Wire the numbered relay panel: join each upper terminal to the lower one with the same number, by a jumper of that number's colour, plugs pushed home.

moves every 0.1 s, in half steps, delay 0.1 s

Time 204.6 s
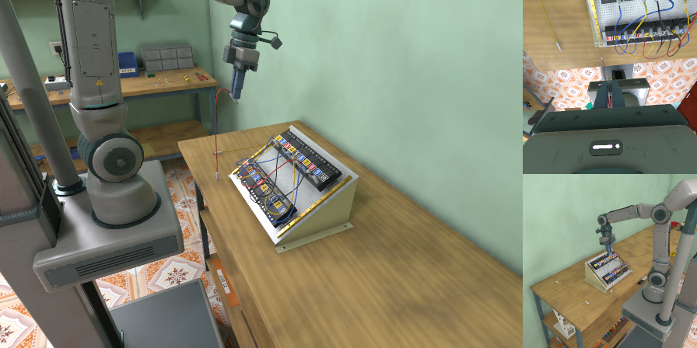C533 R483566450480598491542500409007e427488404

R457442578
R457464596
R458490607
R462504609
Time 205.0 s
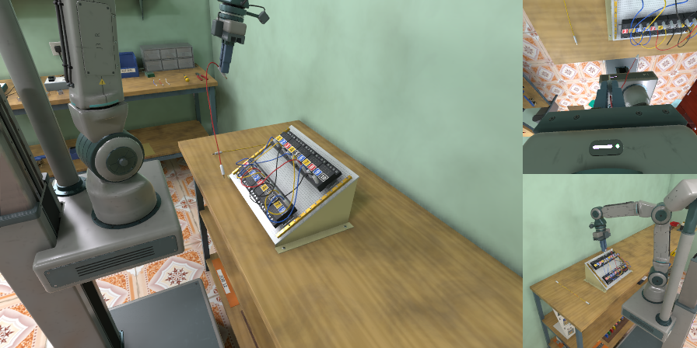C533 R474555466480598490542499409007e426488406

R463516611
R465522612
R465528612
R466530609
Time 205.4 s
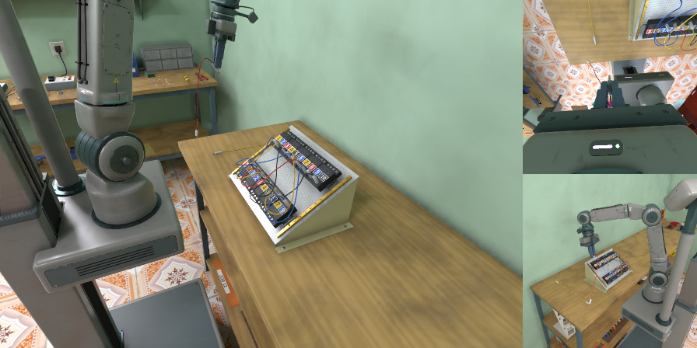C533 R467559488480597490542499409007e432491417

R466530609
R466530609503498501500
R468532609
R470534600
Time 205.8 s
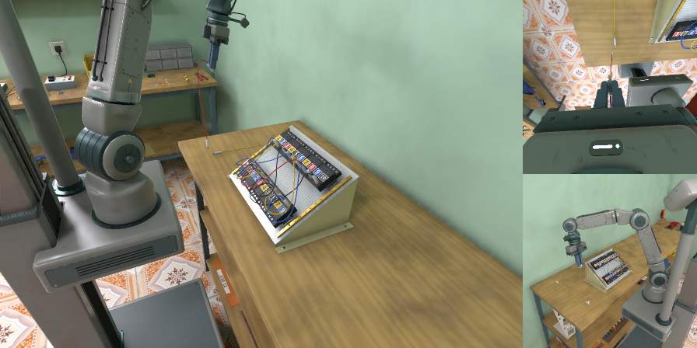C533 R460565510480597490543500410007e438497432

R482544565
R499554521e501514524
R519552463
R534542422
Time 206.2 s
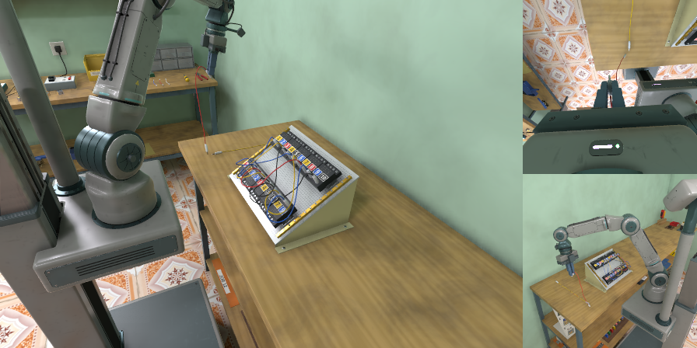C533 R457574521480597491543500410007e440503444

R542532398
R545526390
R541528391
R539530392
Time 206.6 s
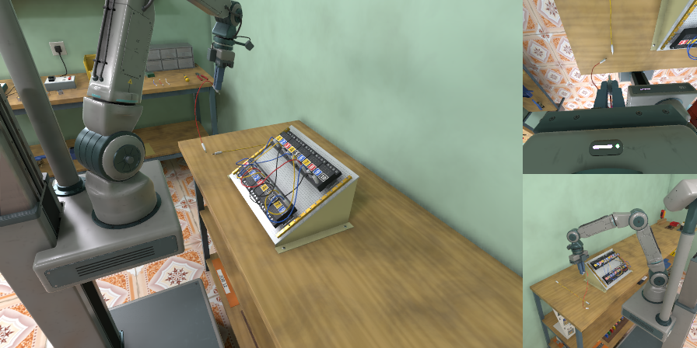C533 R465581501480597491543501410007e439497433

R536538394
R532544396
R530550397
R531552399
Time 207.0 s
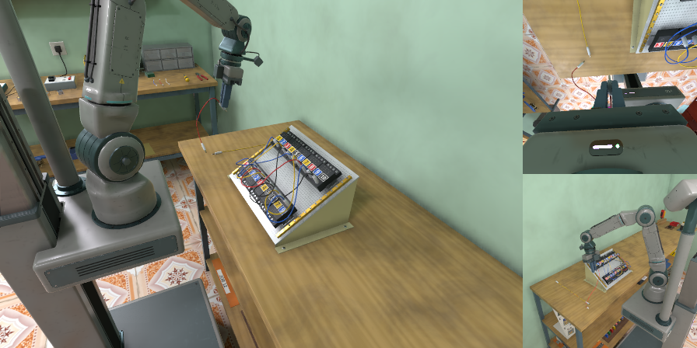C533 R472589480480597491543501410007e437493422

R537550400
R542550402
R547552408
R549558421
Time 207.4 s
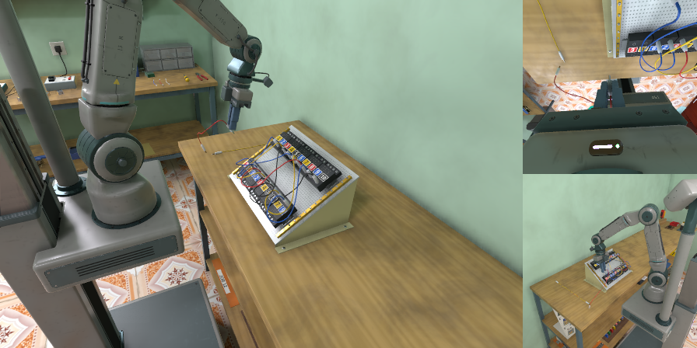C533 R480599460479597491543501410007e438492417

R548562449
R544560475
R531546495
R519528502
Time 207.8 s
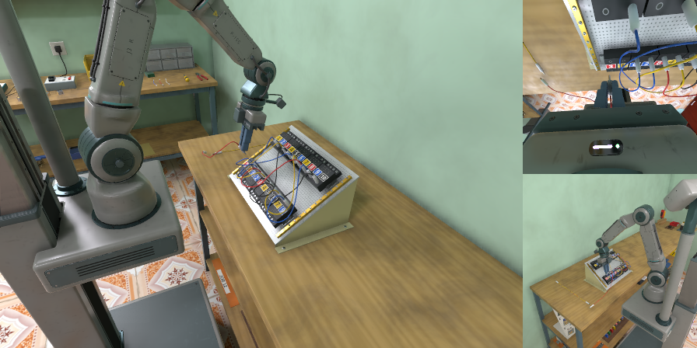C533 R489611451479597491543501410007e446495419

R508512503
R503504501
hold
hold
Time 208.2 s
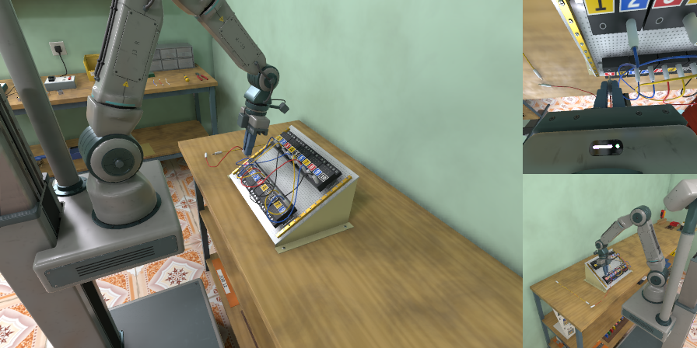C533 R491614451480597491543500410007e449496421

hold
hold
hold
hold
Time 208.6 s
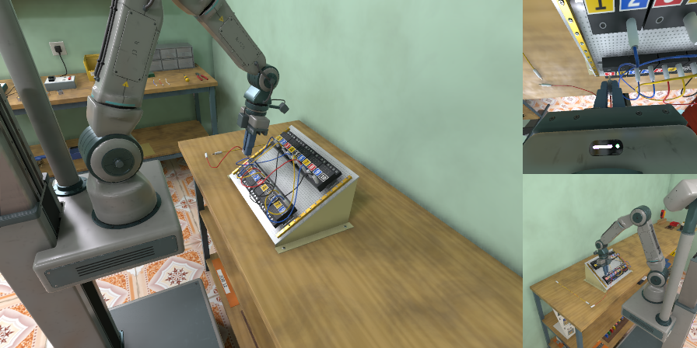C533 R491614451480597491543500410007e449496421

hold
hold
hold
hold
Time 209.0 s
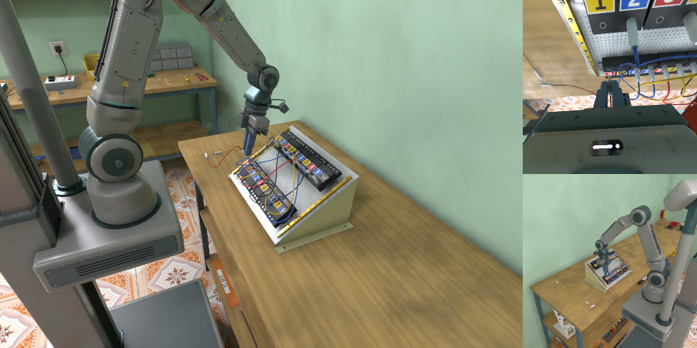C533 R491614451480597491543500410007e449496421

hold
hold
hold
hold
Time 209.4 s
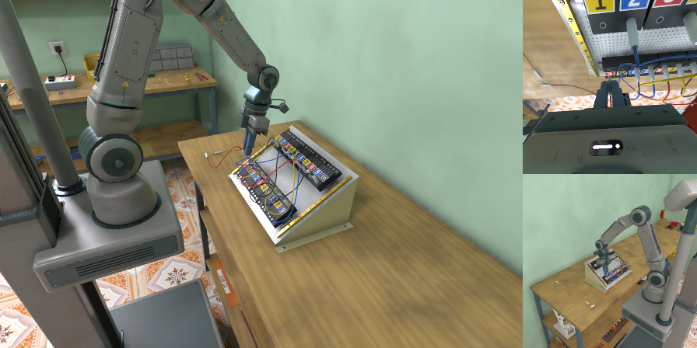C533 R491614451480597491543500410007e449496421

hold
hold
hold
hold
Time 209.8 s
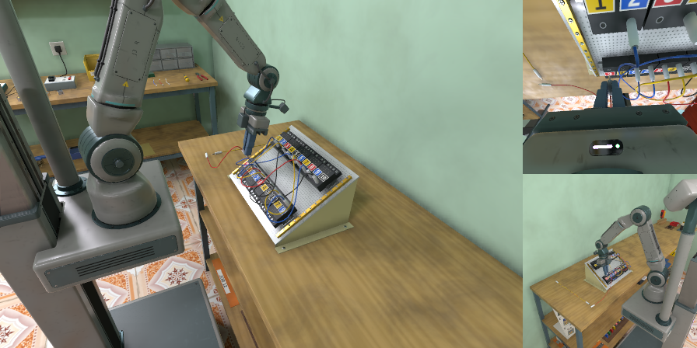C533 R491614451480597491543500410007e449496421

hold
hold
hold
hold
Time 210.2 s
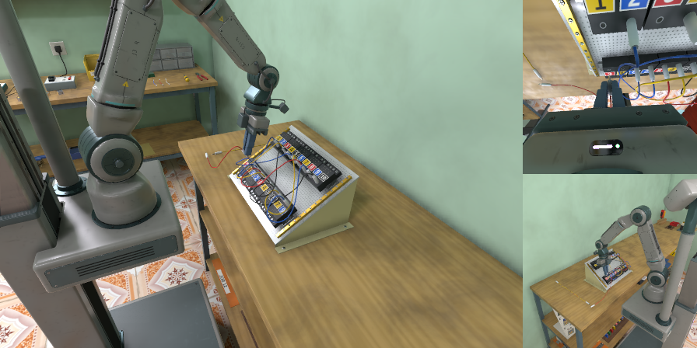C533 R491614451480597491543500410007e449496421

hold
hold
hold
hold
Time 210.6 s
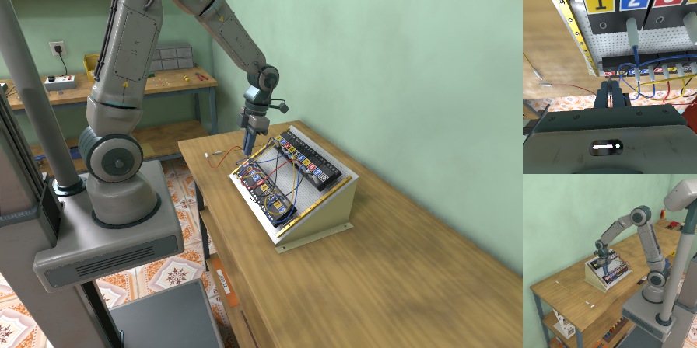C533 R491614451480597491543500410007e449496421

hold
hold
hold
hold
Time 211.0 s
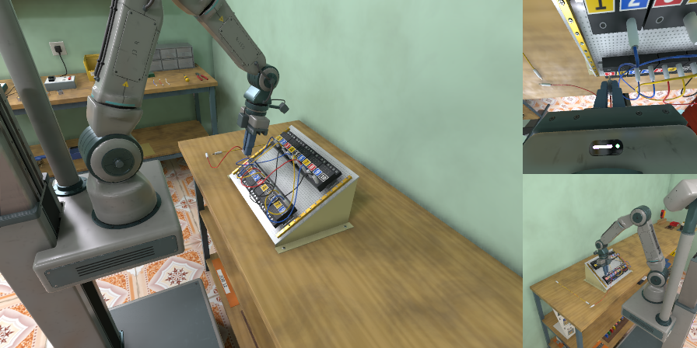C533 R491614451480597491543500410007e449496421

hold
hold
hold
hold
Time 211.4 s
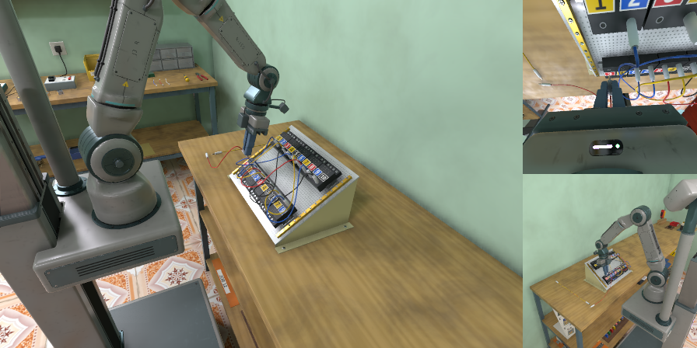C533 R491614451480597491543500410007e449496421

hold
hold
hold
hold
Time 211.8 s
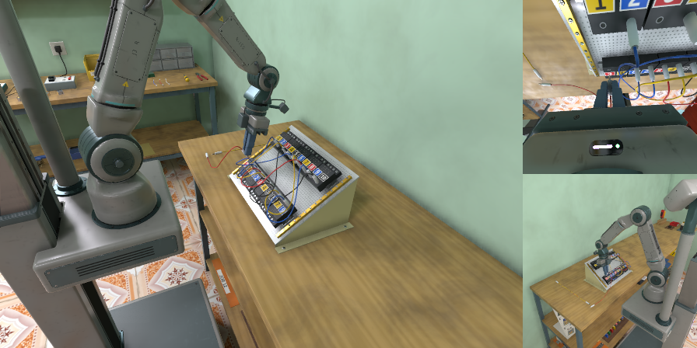C533 R491614451480597491543500410007e449496421

R503506501
R508512503498502501500
R508512503
R506508504
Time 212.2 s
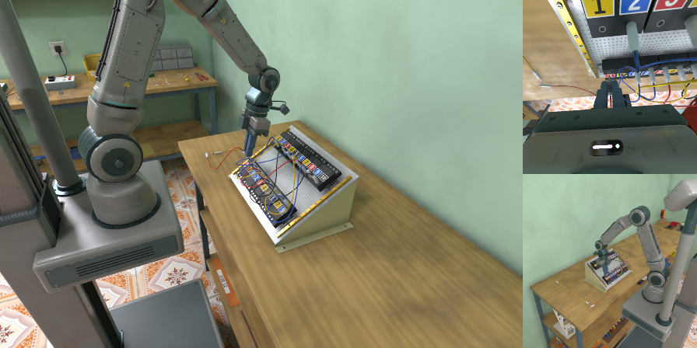C533 R492616451479597490542500409007e450497422

R505508502
R508512503
R511516503
R512518505
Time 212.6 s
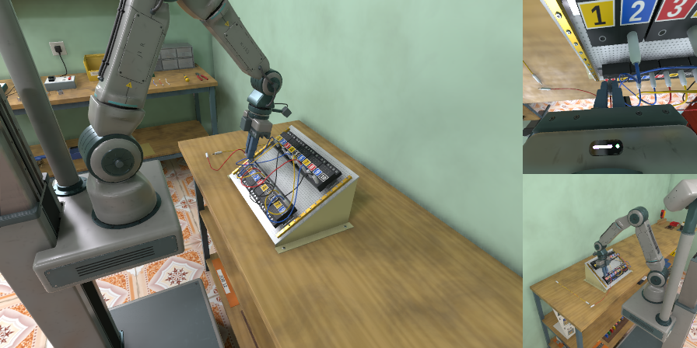C533 R493617452479597490542500409007e452498423

R512520505
R514522506
R511518503
hold
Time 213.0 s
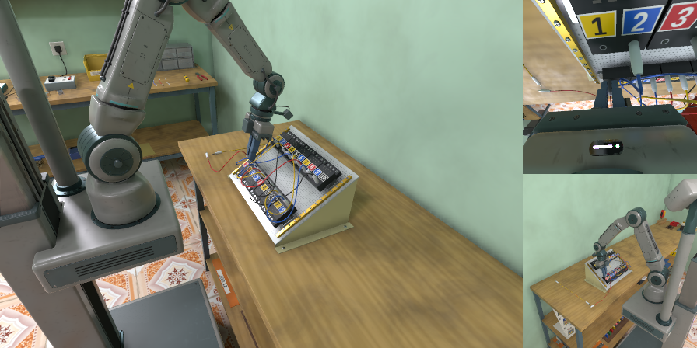C533 R494619452478597490542500409007e455500425

hold
R505508502
R500500500
R499498498
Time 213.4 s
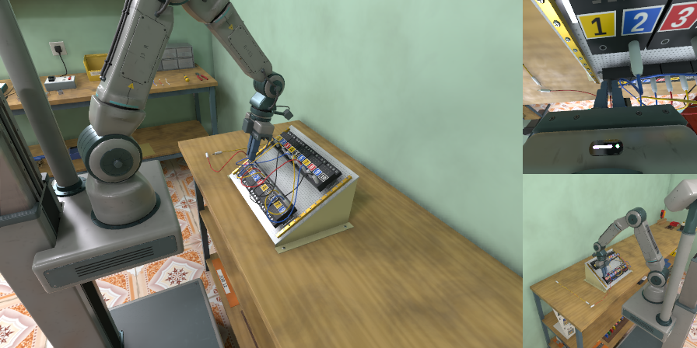C533 R494619452478597490542500409007e455500425

hold
R500496500
hold
hold
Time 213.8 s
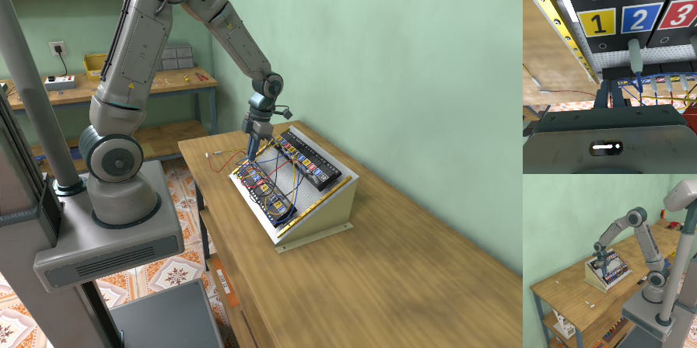C533 R494619452479597490542500409007e454499424

R500496500500500500510
hold
hold
hold
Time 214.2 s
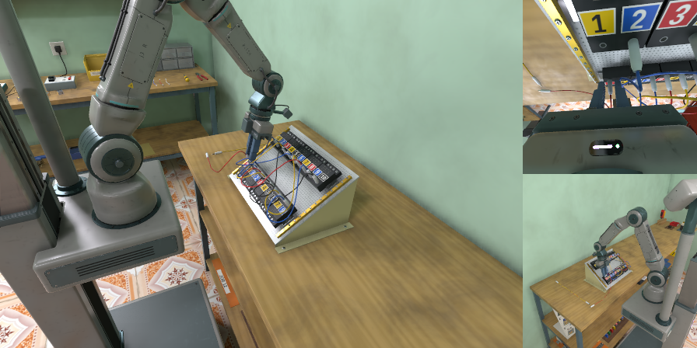C533 R494618452479597490542500409017e454499424

R502496499
R503484501
R508460503
R514432506
R516410510501494497500
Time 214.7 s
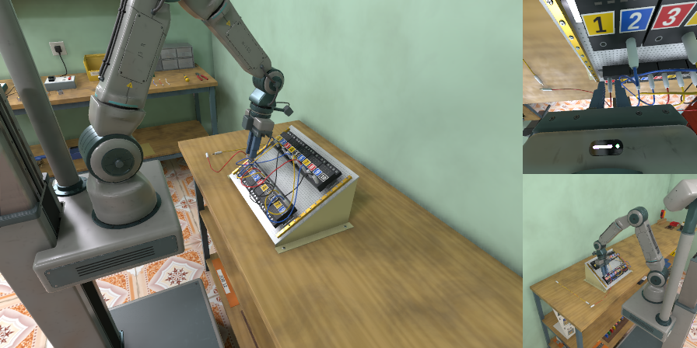C533 R494615452479597490542500409017e452498423

R513398516504486494500
R496404527506470490520
R474420540509454487500
R450446552512440485500
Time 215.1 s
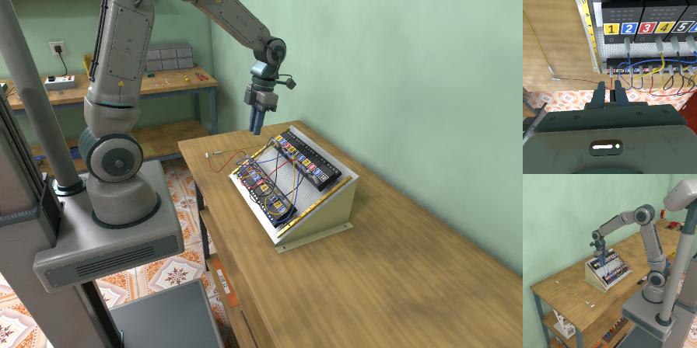C533 R497596456484598491551500414019e444494417

R436470560516432483500
R433490561520430483500
R433502563522430486500
R436512560524430490500
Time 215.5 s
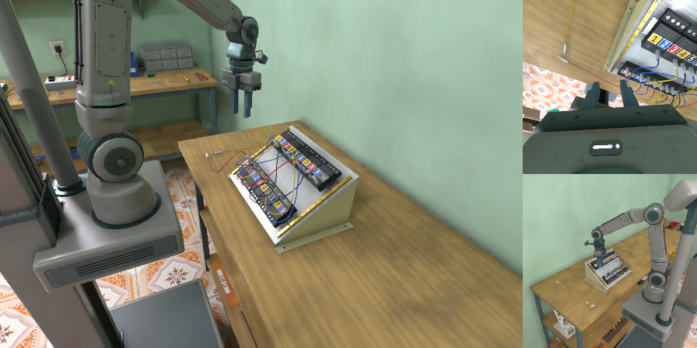C533 R485588467498600498583500445037e432490411

R440524558525430492500
R445536551527430495500
R448546547528430497500
R450554543528430502500
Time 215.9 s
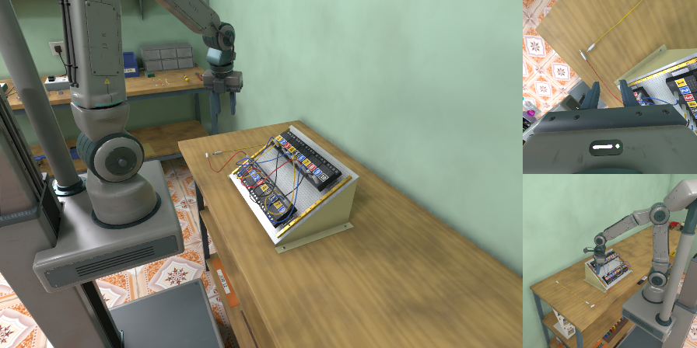C533 R473593478501599515600500491037e427489409

R453562540527430504500
R456570536527428509500
R456578533526428511500
R457584531522430513500
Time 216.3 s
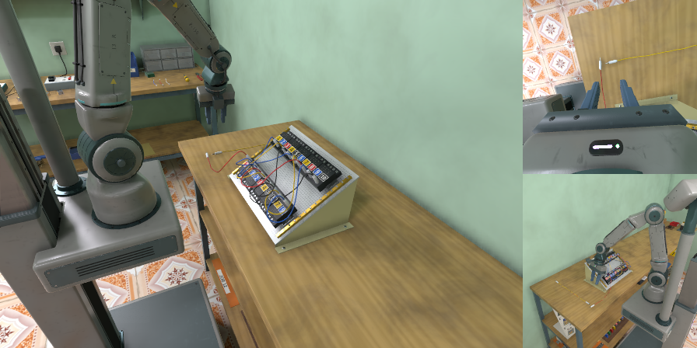C533 R463605486487594530592500538037e434491414

R456590529521434514500
R461588525516444514500
R467578519513458512500
R476560515508474507500
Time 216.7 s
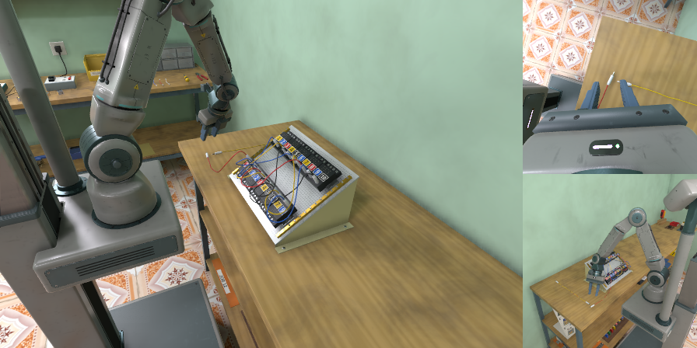C533 R454623492463587532566501575037e455500425

R485540510505486504500
R492522506
hold
hold
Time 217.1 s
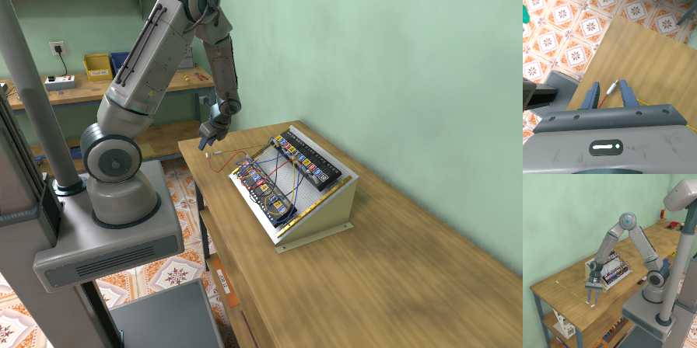C533 R450632494456585530556500583037e465508431

hold
hold
R504518498497498499500
R504534495495494498500e510518529
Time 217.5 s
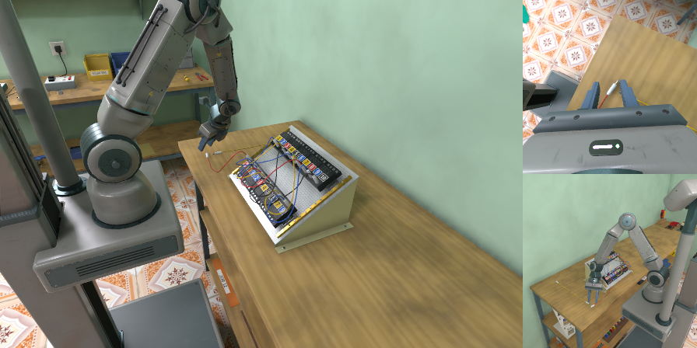C533 R450632494456585530556500583037e465508431

R504540498
R502534499
R502524499
R502514499
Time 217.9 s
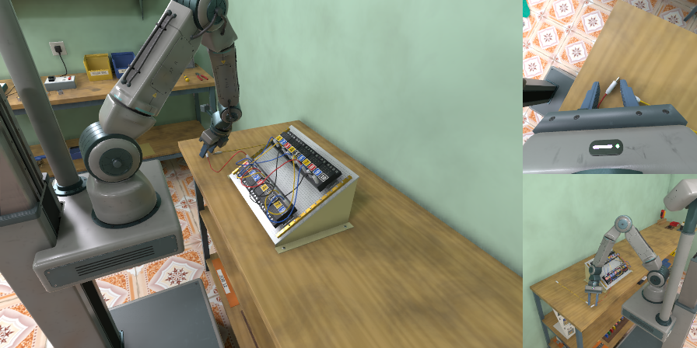C533 R451640494456586527554502584037e468512436

hold
hold
hold
R500502500500500500463
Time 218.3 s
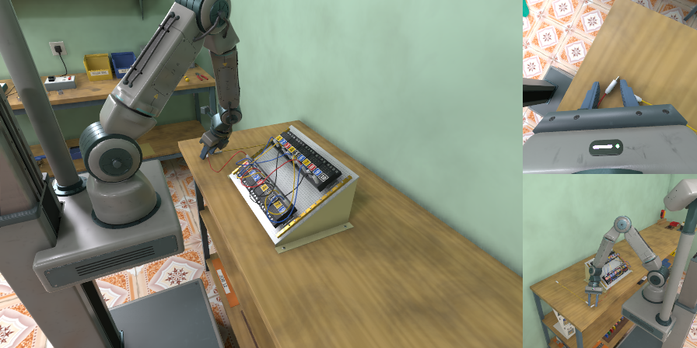C533 R451641494456586527554502584037e470513436

hold
hold
hold
hold
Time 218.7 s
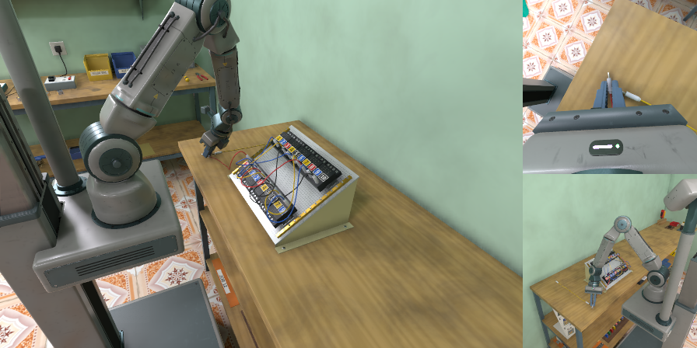C533 R451640494456586527554501584008e470513436

hold
hold
R498490501
R500474500497504499500
R504442500495514494500
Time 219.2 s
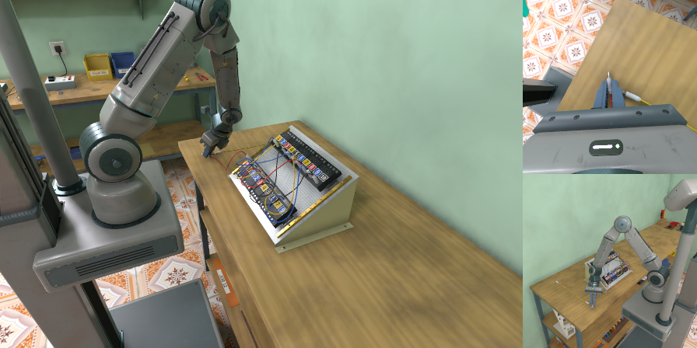C533 R451640494456586527554502584008e469513436

R513414498492526488500
R526394498487542484500
R536390495482552482500
R543392492477560482500
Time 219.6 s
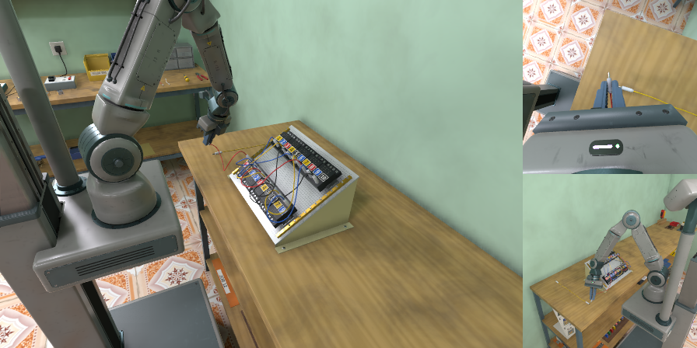C533 R454625494467590529568501573008e453500429

R545400486476564483500
R550412475472566485500
R557424462471566488500
R562438450469566491500
